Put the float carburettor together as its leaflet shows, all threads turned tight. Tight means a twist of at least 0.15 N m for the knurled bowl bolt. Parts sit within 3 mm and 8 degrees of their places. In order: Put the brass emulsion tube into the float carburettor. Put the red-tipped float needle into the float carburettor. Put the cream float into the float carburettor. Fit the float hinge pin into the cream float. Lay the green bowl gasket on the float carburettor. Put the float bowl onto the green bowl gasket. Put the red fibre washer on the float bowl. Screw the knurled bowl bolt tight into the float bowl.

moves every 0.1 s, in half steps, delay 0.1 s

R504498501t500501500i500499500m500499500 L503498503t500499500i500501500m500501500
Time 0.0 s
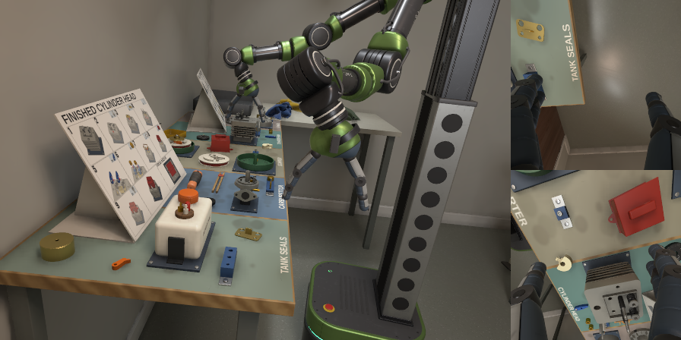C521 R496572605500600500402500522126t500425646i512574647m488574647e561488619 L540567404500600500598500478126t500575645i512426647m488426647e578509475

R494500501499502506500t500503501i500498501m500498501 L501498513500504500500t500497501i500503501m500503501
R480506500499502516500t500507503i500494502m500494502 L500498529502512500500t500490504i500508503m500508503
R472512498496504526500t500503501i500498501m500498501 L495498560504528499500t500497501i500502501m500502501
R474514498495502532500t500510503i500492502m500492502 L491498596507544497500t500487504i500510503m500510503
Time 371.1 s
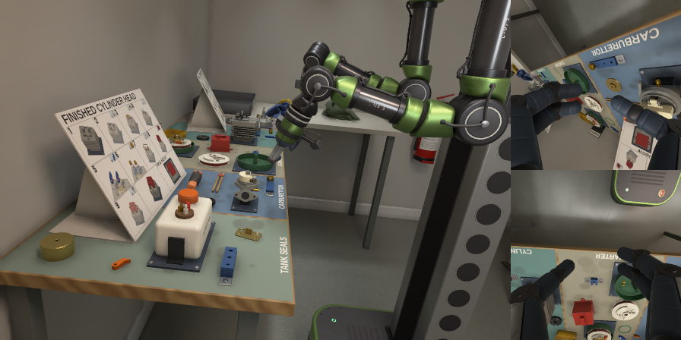C521 R552561585500600501510501401055t500464646i512535647m488536647e634527544 L525569479496573568443555439031t500525630i512477631m488477631e622528436

L492506576517504506500t500495500i500505500m500505500
L492504576517504506500t500495500i500505500m500505500
L492506576517504506500t500495500i500504500m500504500
L493508574518504509500t500495500i500505500m500505500
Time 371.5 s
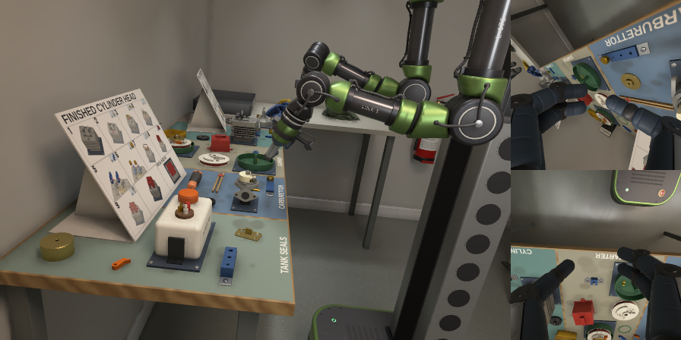C521 R552561585500600501510501401055t500464646i512535647m488536647e634527544 L523570491496567575440558445019t500519630i512483631m488483631e620528436

L494516573516504508500t500495500i500505500m500505500
L493526568516504508500t500495500i500505500m500505500
L494542560517504506500t500495497i500504498m500504498
L494564549515504506500t500498500i500502500m500502500
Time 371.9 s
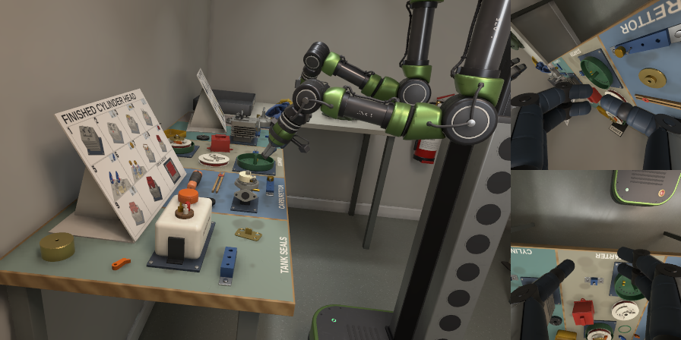C521 R552561585500600501510501401055t500464646i512535647m488536647e634527544 L522572502495560580436560452007t500513629i512488631m488488631e617528436

L497590535511502504500
L500598523507502503500
L502592511
L502568505
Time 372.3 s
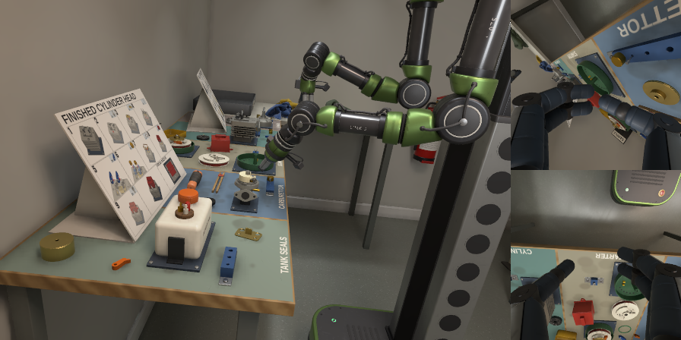C521 R552561585500600501510500401055t500464646i512535647m488536647e634527544 L521585508496555584434562457005t500512629i512490631m488490631e614528437

L502540501
hold
hold
hold
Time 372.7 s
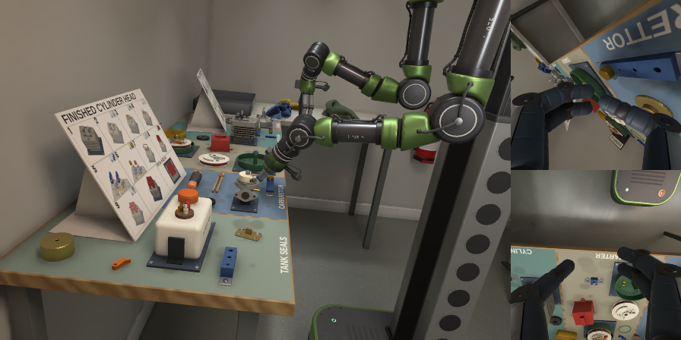C521 R552561585500600501510500401055t500464646i512535647m488536647e634527544 L521592509496554584434562457005t500512629i512490631m488490631e613528438

hold
hold
hold
R501500496
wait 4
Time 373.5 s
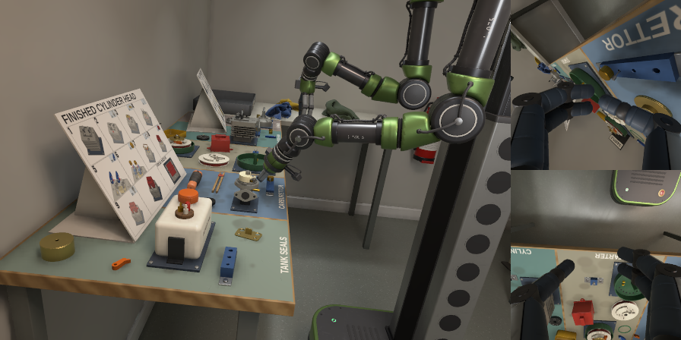C521 R552562584500600501510501401055t500464646i512535647m488536647e634527544 L521592509496554584434562457005t500512629i512490631m488490631e613528438

L501504498t500499499i500501499m500501499
L501510496
L500518496t500495500i500505500m500505500
L498526493
L498530493499500502500t500496501i500504501m500505501
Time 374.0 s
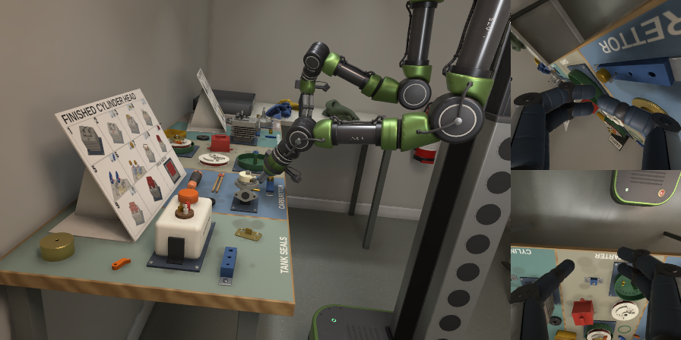C521 R552562584500600500510500401055t500464646i512535647m488536647e634527544 L521594508496554584434562457000t500509629i512492630m488492631e612528438

L498534493t500499500i500501500m500501500
L499528497t500499499i500501499m500501499
L500524500t500498499i500502499m500501499
L500516504
